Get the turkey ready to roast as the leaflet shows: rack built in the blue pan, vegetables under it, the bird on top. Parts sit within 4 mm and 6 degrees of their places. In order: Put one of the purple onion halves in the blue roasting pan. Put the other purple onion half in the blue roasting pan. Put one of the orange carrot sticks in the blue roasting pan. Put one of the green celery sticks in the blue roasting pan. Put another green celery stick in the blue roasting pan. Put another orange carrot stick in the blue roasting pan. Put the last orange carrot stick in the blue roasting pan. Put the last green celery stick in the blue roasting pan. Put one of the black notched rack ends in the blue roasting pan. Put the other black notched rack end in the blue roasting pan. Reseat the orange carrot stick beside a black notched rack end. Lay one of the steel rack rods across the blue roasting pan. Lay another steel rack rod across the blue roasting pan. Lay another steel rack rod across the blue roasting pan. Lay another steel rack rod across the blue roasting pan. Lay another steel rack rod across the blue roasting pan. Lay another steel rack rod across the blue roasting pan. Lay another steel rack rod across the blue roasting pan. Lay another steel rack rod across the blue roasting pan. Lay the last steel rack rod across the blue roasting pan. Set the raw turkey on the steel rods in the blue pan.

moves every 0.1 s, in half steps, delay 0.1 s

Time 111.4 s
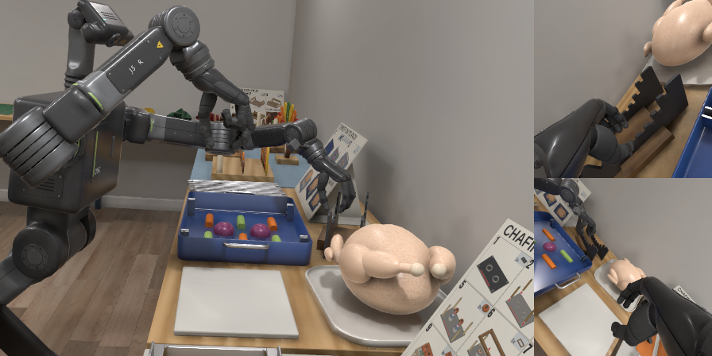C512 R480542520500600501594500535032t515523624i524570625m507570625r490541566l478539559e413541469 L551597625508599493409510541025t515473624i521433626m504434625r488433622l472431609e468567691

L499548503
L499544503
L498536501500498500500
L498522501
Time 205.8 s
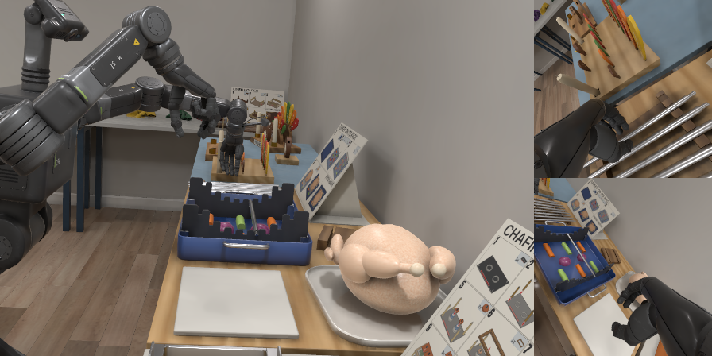C512 R463542543500600500588500548032t515523624i523571625m507570626r490540566l479539560e403541483 L479606755506595468517468407016t515468624i521438625m504438625r487438622l473435609e402541733

L498530497
L499532498500498500500
L499528498
L497522499
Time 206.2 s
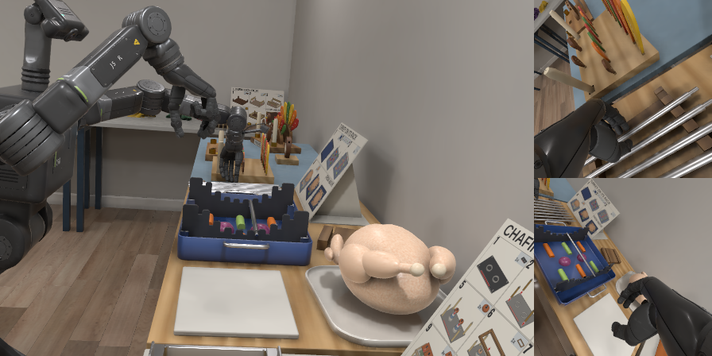C512 R463542543500600500588500548032t515523624i523571625m507570626r490540566l479539560e403541483 L479612755506595468518468407016t515468624i521438625m504438625r487438622l473435609e403543733

L497514499
hold
hold
hold
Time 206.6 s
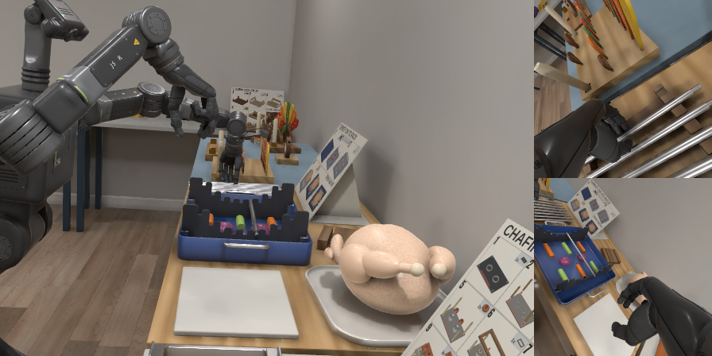C512 R463542543500600500588500548032t515523624i523571625m507570626r490540566l479539560e403541483 L479615755506595468518468407016t515468624i521438625m504438625r487438622l473435609e403545733

Lt500495500i500505500m500504500r500505500l500505500
hold
Lt500495500i500505500m500504500r500505500l500505500
Lt500499500i500501500m501500500r500505500l500505500
Lt501494498i500503499m500501499r500501500
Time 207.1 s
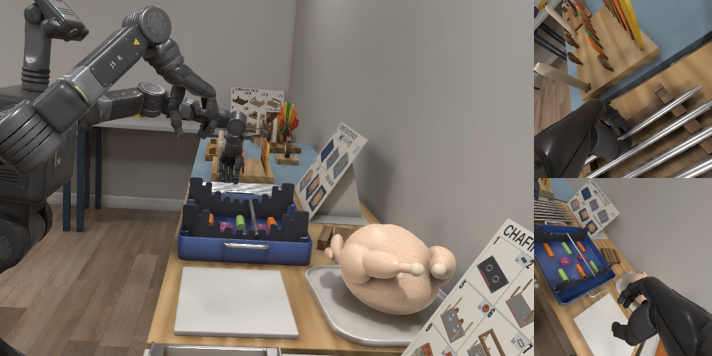C512 R463542544500600500588500548032t515523624i523571625m507570626r490540566l479539560e403541483 L479615755506595468518468407010t515465625i521441626m504441625r487442622l473441609e403545733

Lt501488496i500506498m500502499r500502499
Lt502484494i500508497m500504498r500503499
Lt501486495
L497494499t501486495i500508497r501503499l500501500
L497488499m500504499r501504498
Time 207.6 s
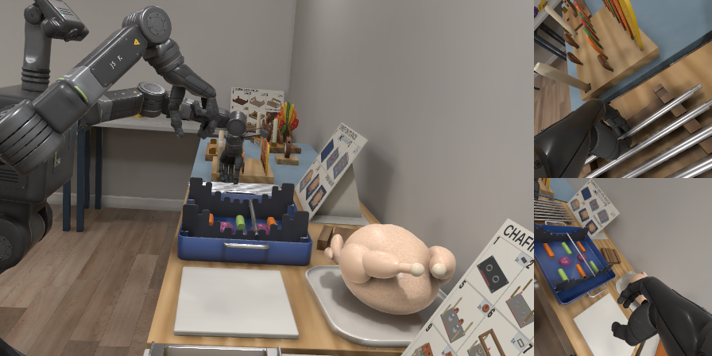C512 R463542543500600500588500548032t515523624i523571625m507570626r490540566l479539560e403541483 L479615755506595468518468407008t515464624i521442625m504441625r487442622l473444609e403545733

L497472499
L499450498
L498430492500502500500r500502499
L500416481503508498500e490460499
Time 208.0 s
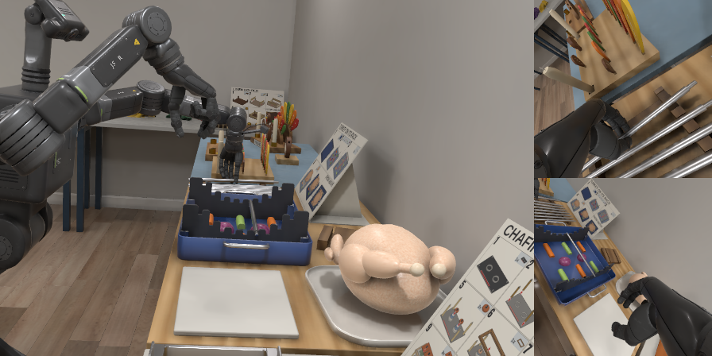C512 R463542544500600500588500548032t515523624i523571625m507570626r490540566l479539560e403541483 L479610755506595468518468407007t516464624i521442625m504442625r488444621l472445609e403543733

L502418464506516494500
L503432442508524493500
L504446425511530491500
L506456417514534492500
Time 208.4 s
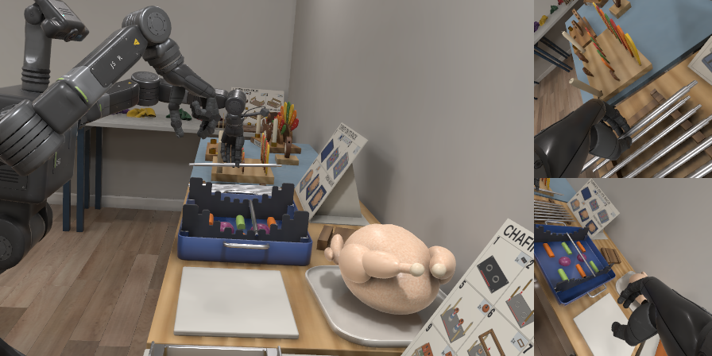C512 R463542543500600500588500548032t515523624i523571625m507570626r490540566l479539560e403541483 L479595748506596471507471405007t516464624i521442625m504442625r487443621l472445609e399536734

L505458415514534492500
L506458413513536490500e487474498
L506462413511536491500
L504470411511536491500
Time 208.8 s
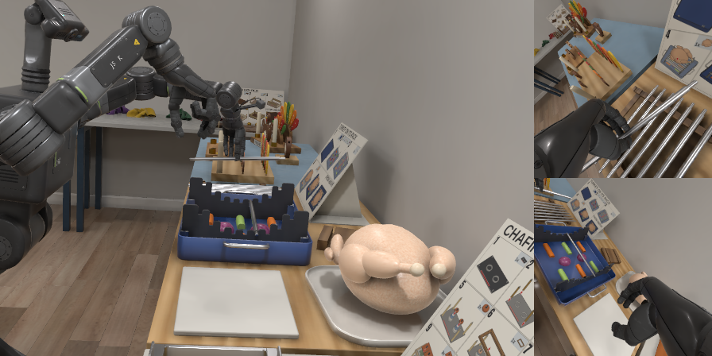C512 R463542543500600500588500548032t515523624i523571625m507570626r490540566l479539560e403541483 L481587731506598479482481404007t516464624i521442625m504442625r487443621l472445609e395532735

L504480411513536490500
L505488408513536490500
L506494405513536490500e516482483
L506498405513536490500
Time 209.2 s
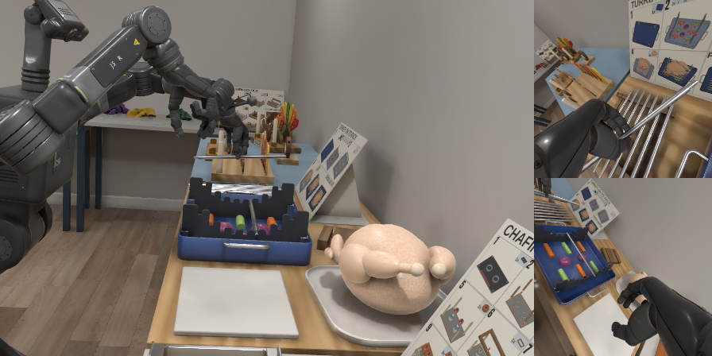C512 R463542543500600500588500548032t515523624i523571625m507570626r490540566l479539560e403541483 L482582713508599487456492410007t516464624i521442625m504442625r487443621l472445609e396529733

L504498406513536490500
L505498408511536491500
L504498406513536490500e528486473
L504498406513536490500e531482467
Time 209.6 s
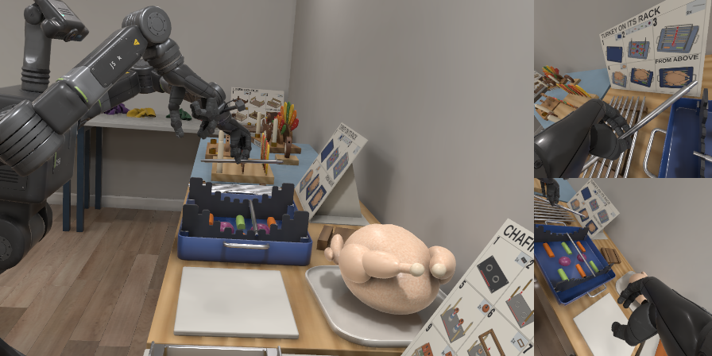C512 R463542543500600500588500548032t515523624i523571625m507570626r490540566l479539560e403541483 L484583694512599493435503424007t516464624i521442625m504442625r487443621l472445609e401526729

L504498406513536490500e531484467
L505498408513534490500e533490466
L505498408513536490500t499487496i499509497e533486461
L503498409513536490500
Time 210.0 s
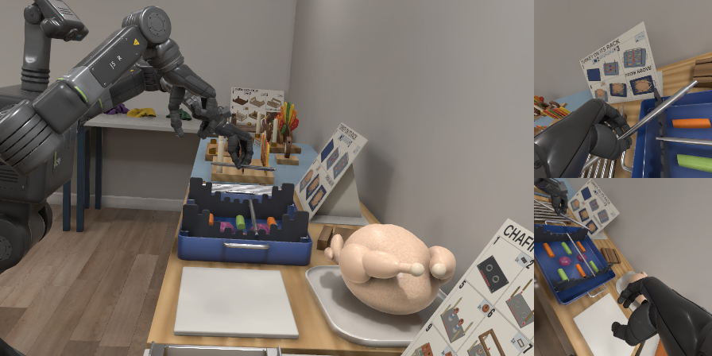C512 R463542543500600500588500548032t515523624i523571625m507570626r490540566l479539560e403541483 L486583674518598499418515444007t516464624i521442625m504442625r487443621l472445609e408523722

L503496409513536490500
L502498407513536490500
L503498409513536490500e532490453
L503498409511536491500e531492451
